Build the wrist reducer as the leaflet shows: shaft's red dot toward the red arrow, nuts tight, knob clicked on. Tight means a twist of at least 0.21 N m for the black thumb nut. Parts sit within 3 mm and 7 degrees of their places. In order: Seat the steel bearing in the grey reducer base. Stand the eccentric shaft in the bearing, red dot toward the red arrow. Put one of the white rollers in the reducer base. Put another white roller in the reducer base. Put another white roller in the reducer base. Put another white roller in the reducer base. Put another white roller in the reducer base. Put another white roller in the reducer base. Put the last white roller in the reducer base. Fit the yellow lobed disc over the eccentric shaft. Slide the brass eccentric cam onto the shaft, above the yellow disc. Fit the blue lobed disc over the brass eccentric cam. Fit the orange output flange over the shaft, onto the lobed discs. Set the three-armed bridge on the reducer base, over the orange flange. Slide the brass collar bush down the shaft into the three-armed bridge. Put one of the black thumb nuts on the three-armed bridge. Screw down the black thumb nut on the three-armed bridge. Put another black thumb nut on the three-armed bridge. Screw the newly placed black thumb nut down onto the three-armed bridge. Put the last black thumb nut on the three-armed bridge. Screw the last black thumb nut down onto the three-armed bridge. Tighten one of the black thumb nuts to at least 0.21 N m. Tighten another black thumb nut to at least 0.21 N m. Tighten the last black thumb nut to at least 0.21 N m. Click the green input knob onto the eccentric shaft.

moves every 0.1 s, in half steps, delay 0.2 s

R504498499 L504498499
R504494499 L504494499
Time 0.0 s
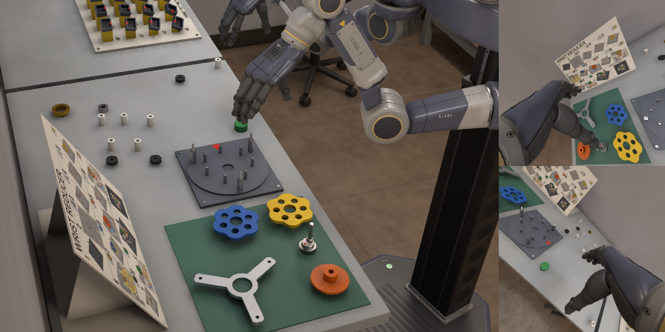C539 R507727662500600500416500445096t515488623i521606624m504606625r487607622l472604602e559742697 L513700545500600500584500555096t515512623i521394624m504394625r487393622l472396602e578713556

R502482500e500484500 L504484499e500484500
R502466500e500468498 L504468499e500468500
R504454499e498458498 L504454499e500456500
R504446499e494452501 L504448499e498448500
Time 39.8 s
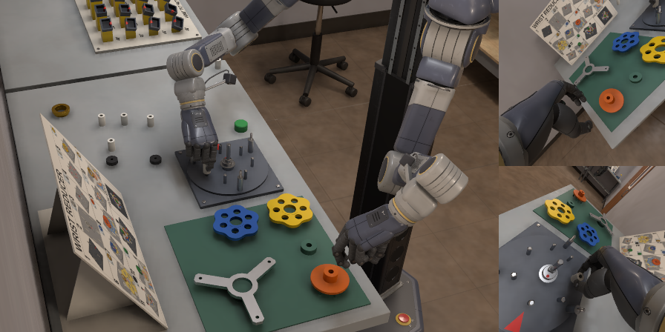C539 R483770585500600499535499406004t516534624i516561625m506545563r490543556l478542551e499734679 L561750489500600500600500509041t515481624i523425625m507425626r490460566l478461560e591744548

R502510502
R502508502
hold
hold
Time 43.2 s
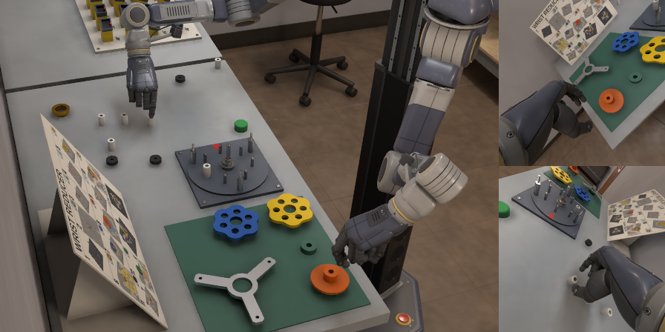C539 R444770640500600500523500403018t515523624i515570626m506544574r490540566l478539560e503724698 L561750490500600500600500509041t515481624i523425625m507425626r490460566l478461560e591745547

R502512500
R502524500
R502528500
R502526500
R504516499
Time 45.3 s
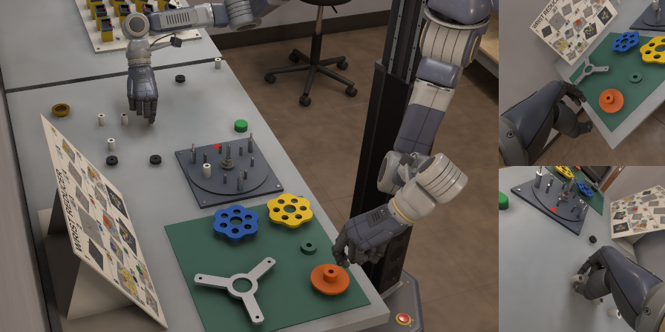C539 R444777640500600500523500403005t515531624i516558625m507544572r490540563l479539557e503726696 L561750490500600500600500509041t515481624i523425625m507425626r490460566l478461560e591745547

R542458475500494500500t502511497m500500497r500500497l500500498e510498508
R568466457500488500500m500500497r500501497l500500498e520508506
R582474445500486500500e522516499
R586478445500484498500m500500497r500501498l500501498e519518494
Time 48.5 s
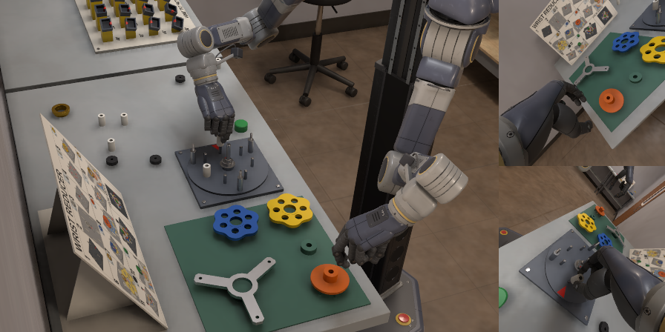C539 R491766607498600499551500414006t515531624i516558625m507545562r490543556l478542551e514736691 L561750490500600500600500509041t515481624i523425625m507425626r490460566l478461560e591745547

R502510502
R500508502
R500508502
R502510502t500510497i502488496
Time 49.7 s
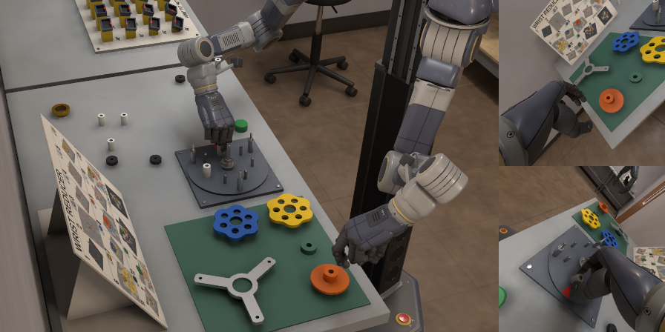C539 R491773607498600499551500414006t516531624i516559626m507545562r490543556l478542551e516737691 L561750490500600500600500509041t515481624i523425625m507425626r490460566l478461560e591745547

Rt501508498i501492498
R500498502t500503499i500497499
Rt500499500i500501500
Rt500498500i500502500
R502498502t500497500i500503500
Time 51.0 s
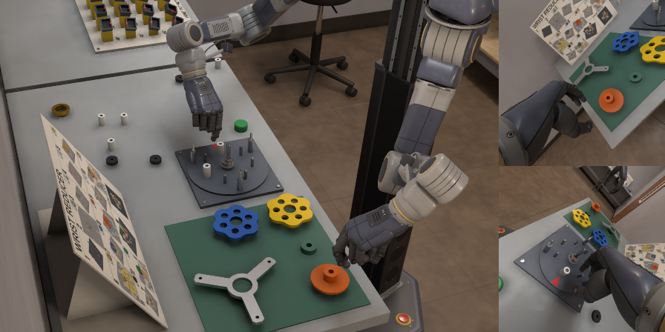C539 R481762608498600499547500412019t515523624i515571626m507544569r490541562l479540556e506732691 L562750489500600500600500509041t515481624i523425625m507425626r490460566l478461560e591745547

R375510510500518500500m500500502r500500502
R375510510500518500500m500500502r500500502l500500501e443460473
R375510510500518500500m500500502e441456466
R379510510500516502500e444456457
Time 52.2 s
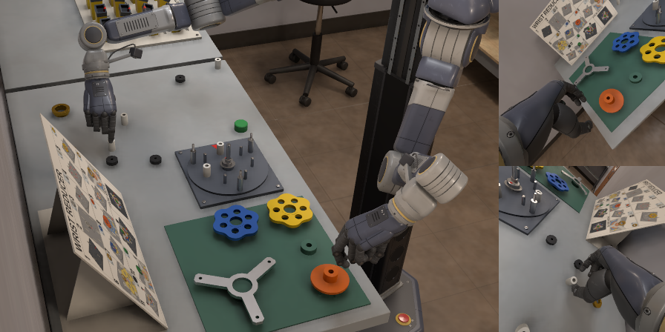C539 R422770612500600499524499403019t515523624i515571626m506544574r490541566l478540559e479715673 L561750490500600500600500509041t515481624i523425625m507425626r490460566l478461560e591744548

R502514500502502500500
R502524502
R502528502
R502524502
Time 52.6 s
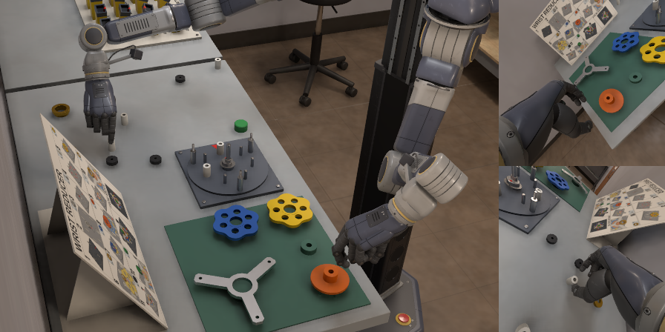C539 R422771612500600500523500403019t515523624i515571626m506544574r490541566l478540559e479715673 L561750490500600500600500509041t515481624i523425625m507425626r490460566l478461560e591744548

R502514502
hold
hold
hold
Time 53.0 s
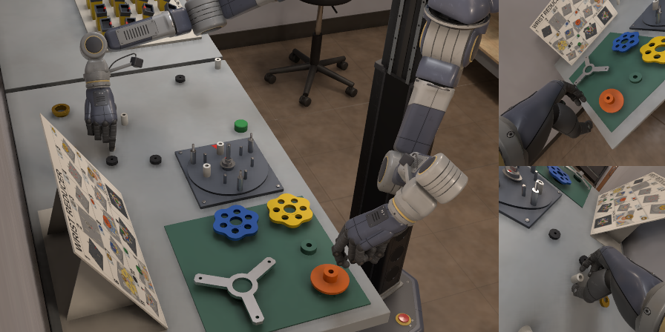C539 R422777612500600500523500403019t515523624i515571626m506544574r490541566l478540559e480717671 L561750490500600500600500509041t515481624i523425625m507425626r490460566l478461560e591744548

hold
hold
hold
R504498499
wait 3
Rt499504500i500493499
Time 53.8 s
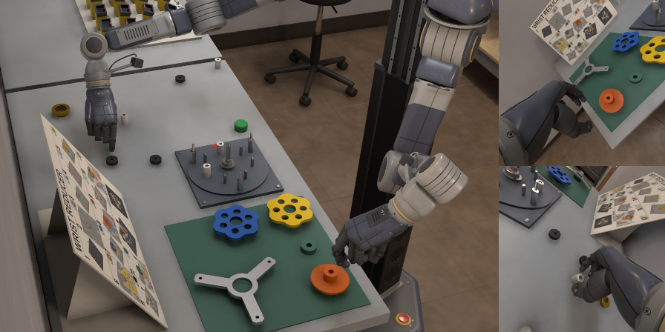C539 R422777612500600500523500403019t515523624i515571626m506544574r490541566l478540559e480717671 L561750490500600500600500509041t515481624i523425625m507425626r490460566l478461560e591744548

hold
Rt500504500i501494500
Rt500504500i500496500
Rt500504500i500495500
Rt500504500i500495500
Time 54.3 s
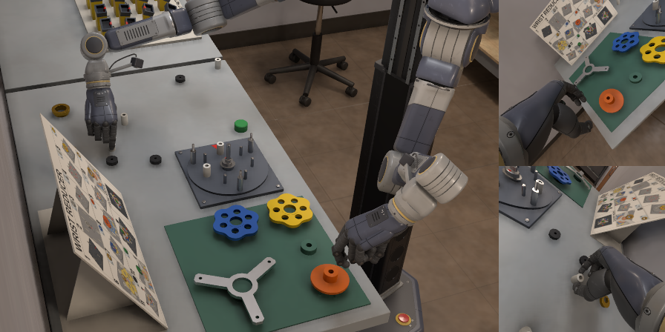C539 R422777612500600500523500403011t515528624i515564625m506544574r490541566l478540559e480717671 L561750490500600500600500509041t515481624i523425625m507425626r490460566l478461560e591744548

Rt500504500i501495500
Rt500502499i500497499
Rt501506498i501494497m500500499r500500499l501500499
Rt501510497i502490496m500500497r500500497l501500497
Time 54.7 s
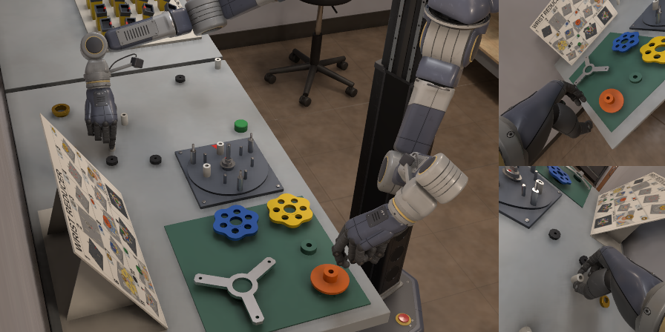C539 R422777612500600500523500403006t515530625i516560626m506544574r490541566l478540559e480717671 L561750490500600500600500509041t515481624i523425625m507425626r490460566l478461560e591744548

R504484501t501511497
R506462499m500500497r499500497l501500498
R525446491m500500497r499500497l500500498e504494526
R555444478500502500500m500500497l500500498e514506536
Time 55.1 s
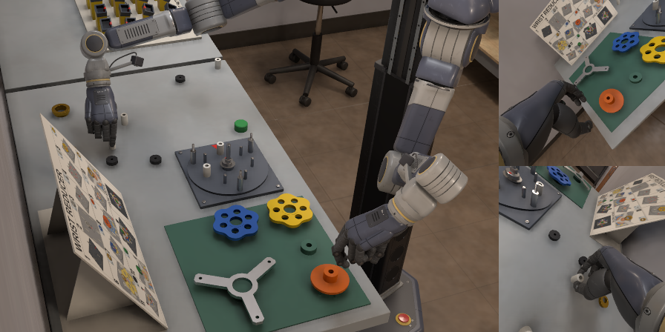C539 R422774612500600500523500403005t515531624i516559625m506544571r490541563l479540556e480717672 L561750490500600500600499509041t515481624i523425625m507425626r490460566l478461560e591744548

R577456467t502510497m500500497r500500497l500500498e526518533
R590476460
R596488459500502500500m500500497r500501497l500501498
R597492457
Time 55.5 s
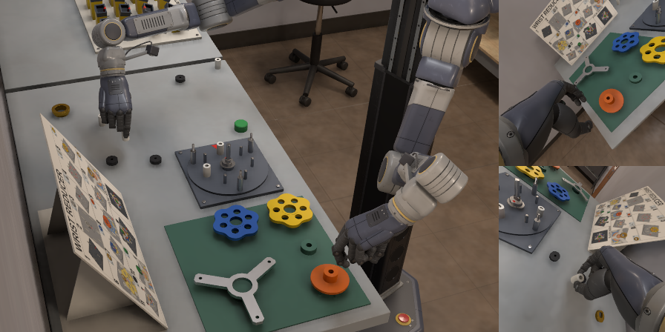C539 R435764606500600500522500402005t515531624i516559625m507544567r490540560l479540554e483718679 L561749490500600500600500509041t515481624i523425625m507425626r490460566l478461560e591745547

R597490457m500500497r500501498l500501498e526526507
R597490457500502498500e523522503
R597492459e522522497
R597492459500502500500m500501499r500501499l500501499e521522491
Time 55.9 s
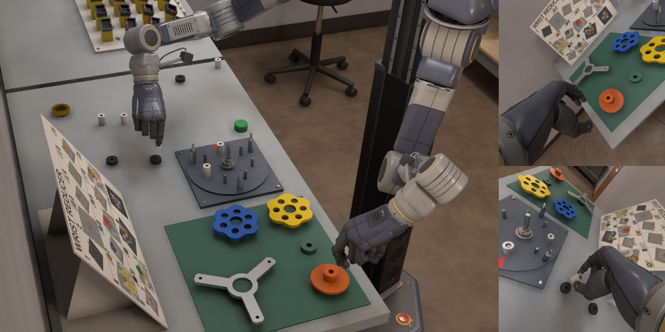C539 R456762596499600501521501402005t515532624i516559625m507544564r490541557l478541552e491725682 L561750490500600500600500509041t515481624i523425625m507425626r490460566l478461560e591745548

R596492459e518522488
R595492457500502498500e513520483
R593492457e509518478
R590492460e507516476
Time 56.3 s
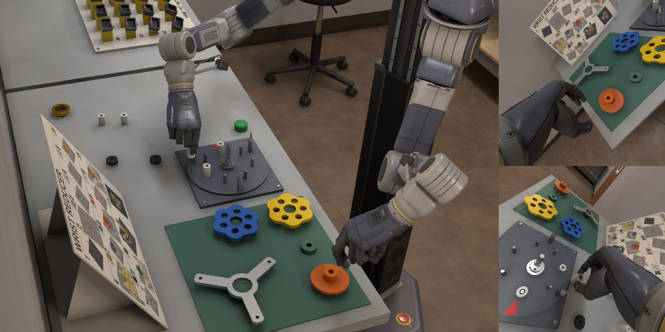C539 R477761586500600501519501402005t515532624i516559625m507545563r490542556l478542551e495730681 L562750490500600500600500509041t515481624i523425625m507425626r490460566l478461560e591744548

R573502470498500500500e510516479
R544518484
R519522494
hold
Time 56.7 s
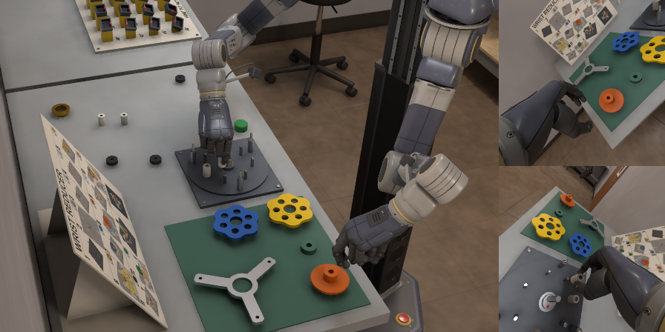C539 R494761578500600500519500402005t515532624i516559625m507545563r490542556l478542551e498734676 L562750489500600500600500509041t515481624i523425625m507425626r490460566l478461560e591744548

hold
hold
Rt503510497r500501500
hold
R501500504
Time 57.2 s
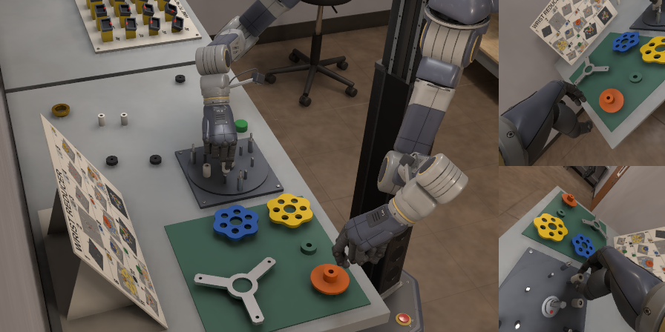C539 R495763578500600500519500402005t515532624i516559625m507545563r490542556l478542551e500736675 L561750489500600500600500509041t515481624i523425625m507425626r490460566l478461560e591745548

hold
R500500502
hold
hold
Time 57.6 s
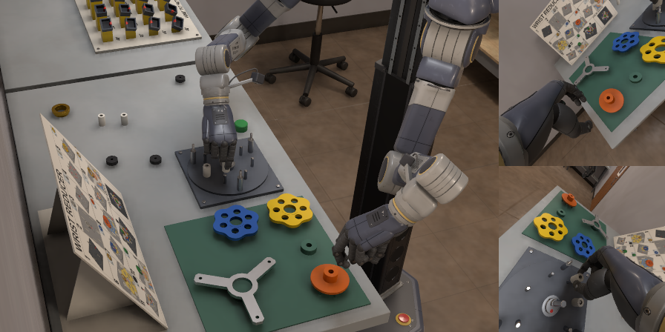C539 R495763578500600500519500402005t516532624i516559625m507545563r490543556l478542551e500736676 L562750489500600500600500509041t515481624i523425625m507425626r490460566l478461560e591745548

hold
R500500502500502502500
R500504502499502504500
R502506500499500504500
R502508502
R500508502
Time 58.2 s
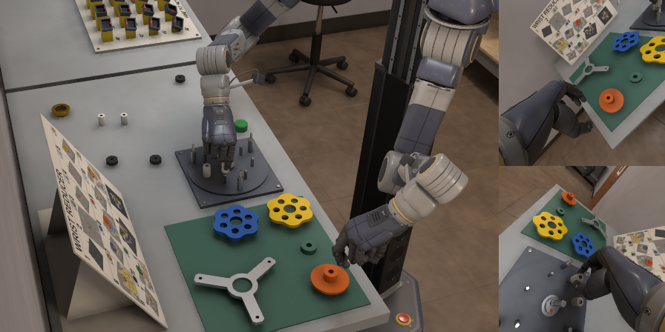C539 R495764578499600500518500402005t516532624i516559625m507545563r490543556l478542551e500736676 L561750489500600500600500509041t515481624i523425625m507425626r490460566l478461560e591745548

R500508502
R500510502
R500510502
R502508502
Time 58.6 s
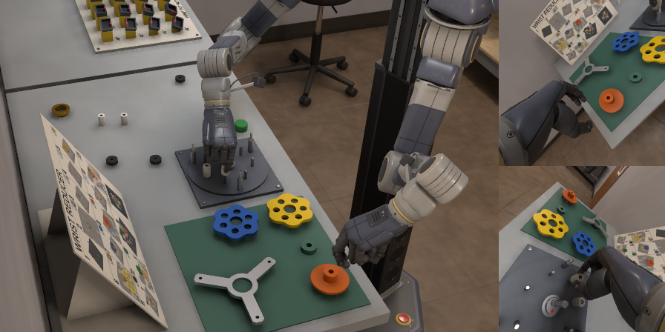C539 R495766578498600500518500402005t516532624i516559625m507545563r490543556l478542551e501737676 L562750489500600500600500509041t515481624i523425625m507425626r490460566l478461560e591745548

R502508502
R500508502
R500508502
R500510502
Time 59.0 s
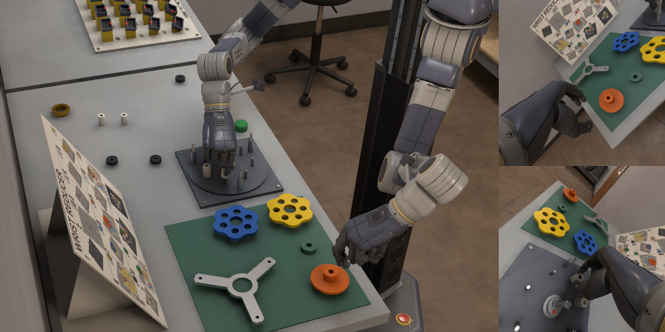C539 R495768578498600500518500402005t516532624i516559625m507545563r490543556l478542551e502737676 L562750489500600500600500509041t515481624i523425625m507425626r490460566l478461560e591745548

R500510502
R502508502
R502508502t500510497
R500508502
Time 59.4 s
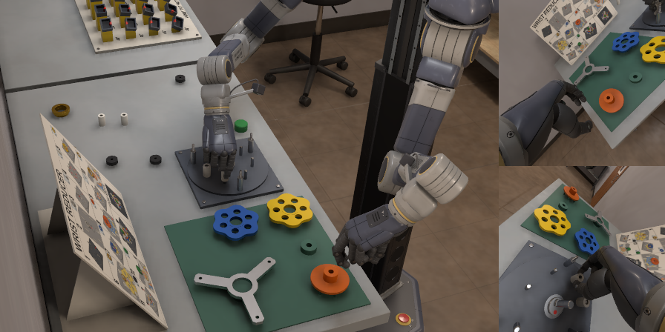C539 R495770578498600500518500402005t516532624i516559625m507545563r490543556l478542551e504738676 L562750489500600500600500509041t515481624i523425625m507425626r490460566l478461560e591745548

R500508502
R502506502
hold
hold
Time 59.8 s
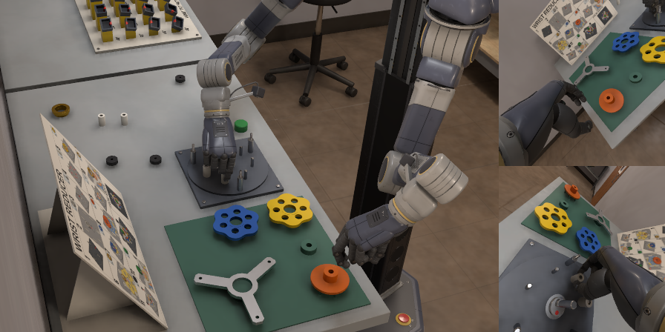C539 R495772578498600500518500402005t515532624i516560625m507545563r490543556l478542551e504738677 L562750489500600500600500509041t515481624i523425625m507425626r490460566l478461560e591745548

hold
Rt501505499i500495499
R500498502t501500500i500499500
Rt500498500i500501500
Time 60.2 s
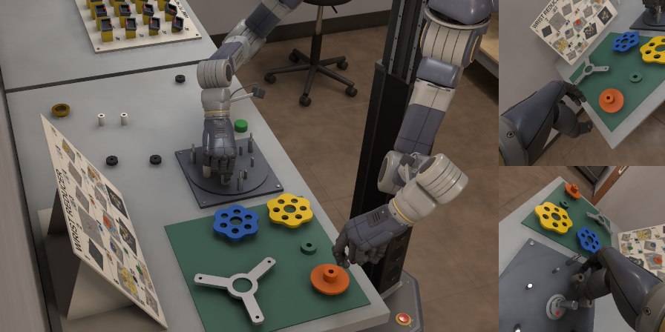C539 R495773578498600500518500402005t515532624i516560625m507545563r490543556l478542551e505738677 L562750489500600500600500509041t515481624i523425625m507425626r490460566l478461560e591745548

Rt500497500i500502500
R502496502t500497500i500504500
R502492502t500494500i500507500m500500502r500499502l500499501
R498472502i500507500m500501504r500500504l501497503
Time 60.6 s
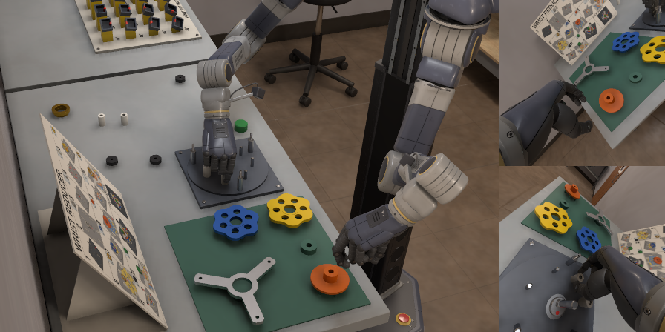C539 R495773578498600500518500402009t516529624i516562625m507545563r490543556l478542551e505738677 L562750489500600500600500509041t515481624i523425625m507425626r490460566l478461560e591745548

R488452503i499505500m500498508r500499504l500499504
R454448504500508500500m500498508l501499503
R415458506500516500500r500497504l501499505
R387478506500524500500r500498504e458470497
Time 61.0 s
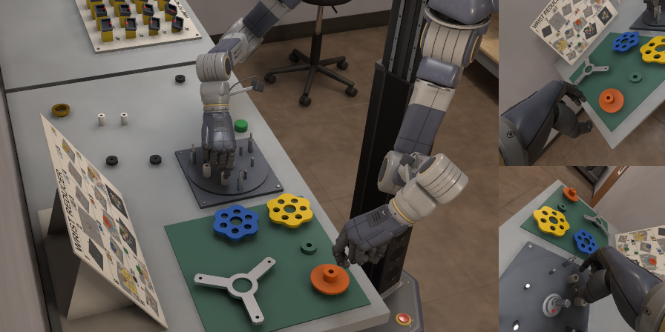C539 R493767578498600500518500402018t515524624i516569625m507545568r490542560l478540553e502737676 L562750489500600500600500509041t515481624i523425625m507425626r490460566l478461560e591745548

R375498509500528498500m499500502l500500504e464472495
R373506509500530498500r500500502e472476492
R373508509500532500500r500500502e470478486
R373508507500532502500e469476480
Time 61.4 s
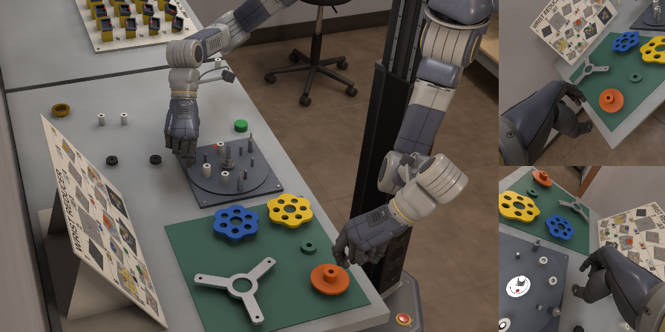C539 R470762579499600500501500400018t515524624i515570625m506543573r490540564l479539559e493731675 L561750489500600500600500509041t515481624i523425625m507425626r490460566l478461560e591745547

R373508507500534500500e466474477
R373508509498532500500e465470471
R373508509498530502500e464468465
R377506508500526502500e464462457
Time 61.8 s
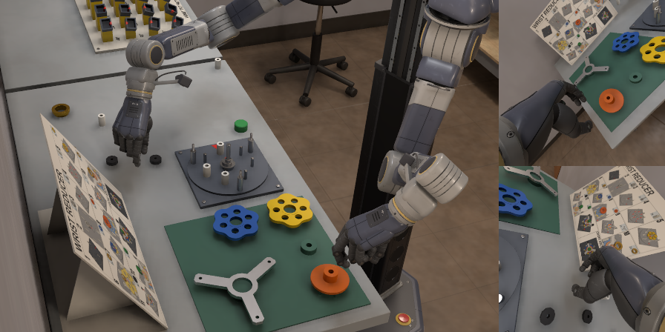C539 R442763581500600501477501403018t515524624i515570625m506543574r490540566l479539560e486725671 L561750490500600500600500509041t515481624i523425625m507425626r490460566l478461560e591745548

R391508507500522502500e467462450
R426520506500514502500
R462530504500508502500
R488520503
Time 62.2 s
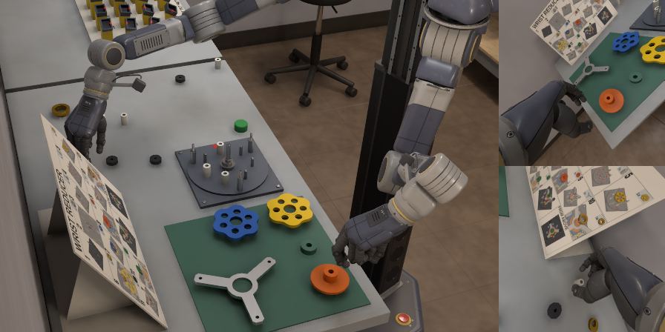C539 R415765583501600500458501409018t515524624i515570625m506543574r490540566l479539560e478717662 L561750490500600500600500509041t515481624i523425625m507425626r490460566l478461560e591744548

hold
R502500502
hold
R502502502
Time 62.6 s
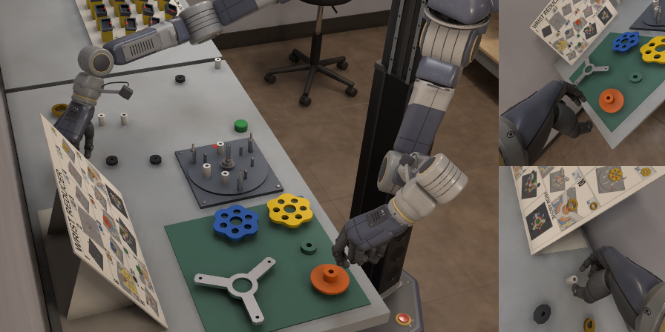C539 R409769583500600501455501411018t515524624i515570625m506543574r490540566l479539560e477716658 L561750490500600500600500509041t515481624i523425625m507425626r490460566l478461560e591744548

R502514500
R502526500498500500500
R502530500
R500526502
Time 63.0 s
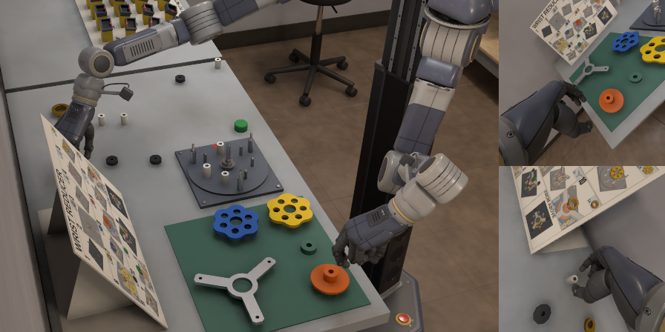C539 R409771583500600501455501411018t515524624i515570625m506543574r490540566l479539560e477716658 L561750490500600500600500509041t515481624i523425625m507425626r490460566l478461560e591744548

R502514502
hold
hold
hold
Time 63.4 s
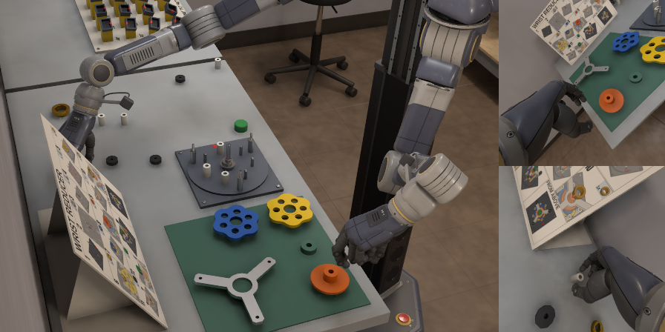C539 R409777583500600500455500411018t515524624i515570625m506543574r490540566l479539560e478718656 L561750490500600500600500509041t515481624i523425625m507425626r490460566l478461560e591744548

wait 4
R502496500
hold
hold
hold
Rt500503501i500495500
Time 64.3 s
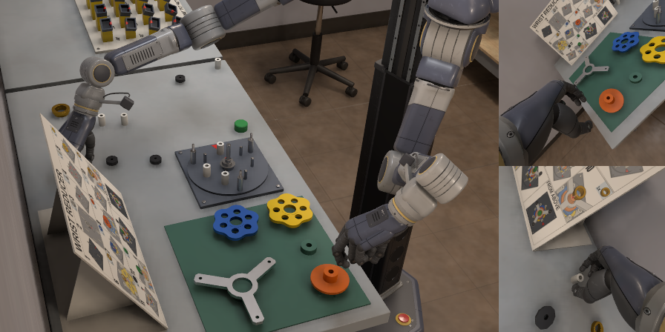C539 R409776583500600500455500411018t515524624i515570625m506543574r490540566l479539560e478718656 L561750490500600500600500509041t515481624i523425625m507425626r490460566l478461560e591744548

hold
Rt500504500i500495500
Rt499505500i500495500
Rt499505500i500495500
Rt499504500i500494500
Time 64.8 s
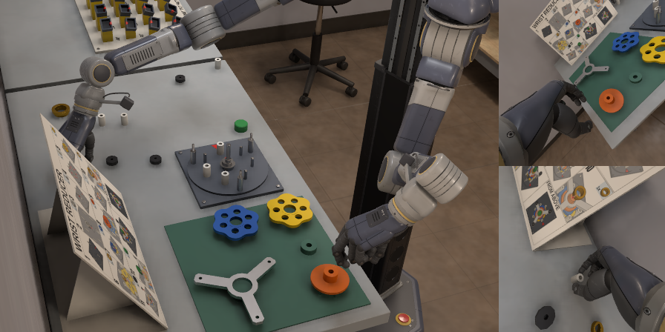C539 R409776583500600500455500411012t516527624i515565626m506543574r490540566l479539560e478718656 L561750490500600500600500509041t515481624i523425625m507425626r490460566l478461560e591744548

Rt500505500i500494500
Rt500501499i500498499
Rt501506498i501495498m500500499r500500499l500500499
Rt501510497i501491497m500500497r500500497l500500497
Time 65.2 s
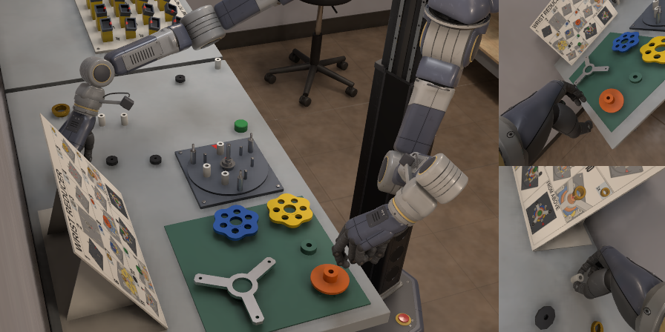C539 R409776583500600500455500411006t515531625i515561626m506543574r490540566l479539560e478718656 L561750490500600500600500509041t515481624i523425625m507425626r490460566l478461560e591744548

Rt502513496i502489496l501500497
Rm500500497r500500497
R507486503500498502500t501512497m500500497r500500497l501501498
R513466501t501511497m500500497r500500497l501500498
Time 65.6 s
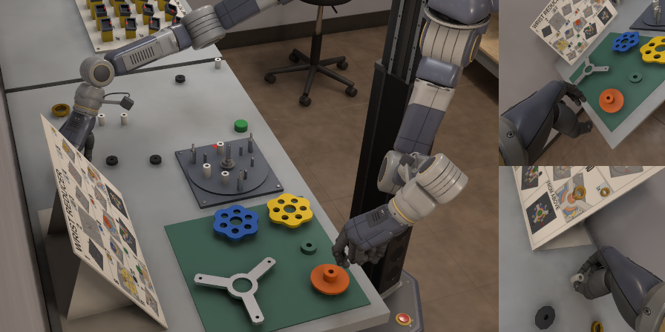C539 R409776583500600500455500411004t515532624i516559625m506543572r490540563l479539557e478718656 L561750490500600500600500509041t515481624i523425625m507425626r490460566l478461560e591744548

R537456502500496500500m500500497r500500497l500500498
R572464501500490498500m500500497r500500497l500500498e514514544
R595476502500484500500
R603480502500482500500m500500497r500501498l500501498
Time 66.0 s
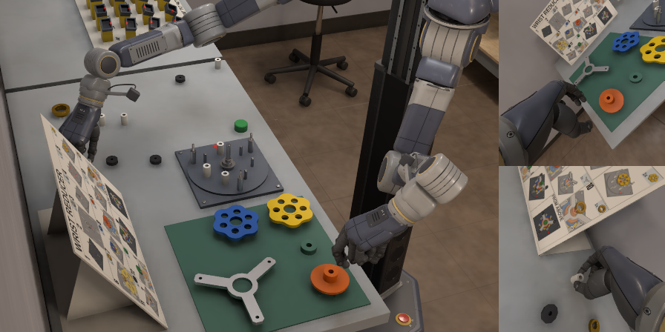C539 R415770583499600500457499410004t515532624i516559625m506544568r491540560l479540554e479719660 L561750489500600500600500509041t515481624i523425625m507425626r490460566l478461560e591744548

R605482502502482498500
R605484502502480498500m500500497l500501498
R603484502500478498500m500501498r499501499e526520527
R603484502500476498500e523516524
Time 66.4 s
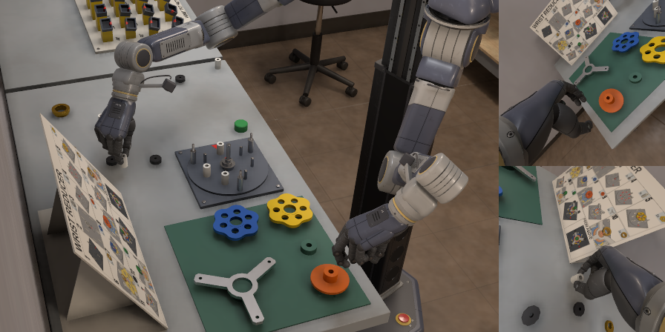C539 R437765583499600500470500405004t515532624i516559625m506544565r491541557l479541552e486725670 L562750490500600500600500509041t515481624i523425625m507425626r490460566l478461560e591744548

R605484502502476500500e524516517
R605484502502476500500t502512497r500502499l500501500e525516513
R603484502500476498500e523516511
R603486502500478498500e522514509
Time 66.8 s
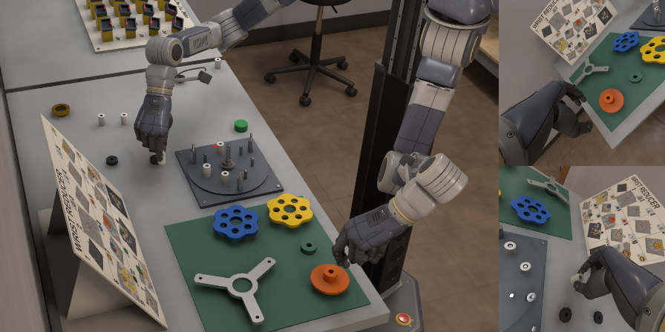C539 R460762583499600500487500401005t515532624i516559625m506545563r490541557l478541551e493730676 L561750490500600500600500509041t515481624i523425625m507425626r490460566l478461560e591745547

R605486502502478498500
R603484502502478500500
R603484502500480500500
R603484502500482498500
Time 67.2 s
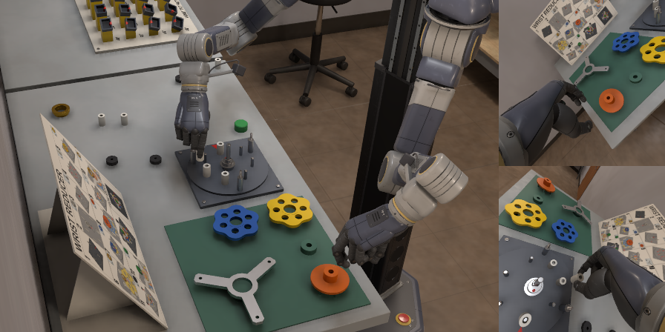C539 R483759583499600500504500400005t515532624i516560625m506545563r490543556l478542551e499734678 L561750489500600500600500509041t515481624i523425625m507425626r490460566l478461560e591744548

R590494501502486498500
R568512502502490500500e516510501
R546526502500494500500e520510506
R523534501
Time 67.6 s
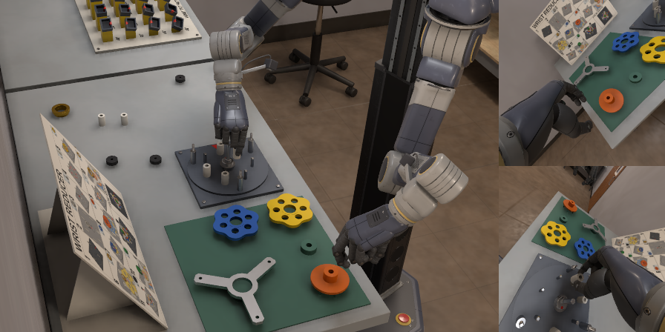C539 R503757583499600500516500401005t515532624i516560625m506545563r490543556l478542551e503737678 L562750489500600500600500509041t515481624i523425625m507425626r490460566l478461560e591744548

R506528501
R502514502
hold
hold
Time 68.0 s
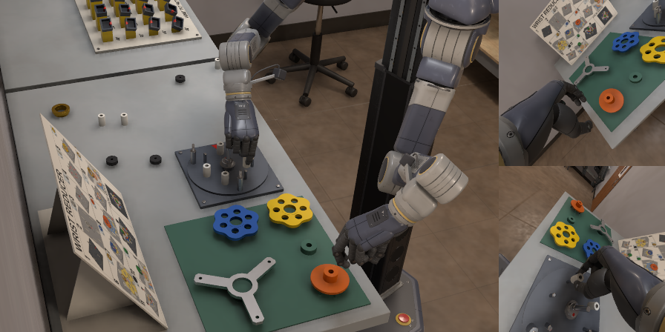C539 R507763583499600500518500402005t515532624i516560625m506545563r490543556l478542551e508739680 L562750489500600500600500509041t515481624i523425625m507425626r490460566l478461560e591745547

hold
hold
hold
R499500504
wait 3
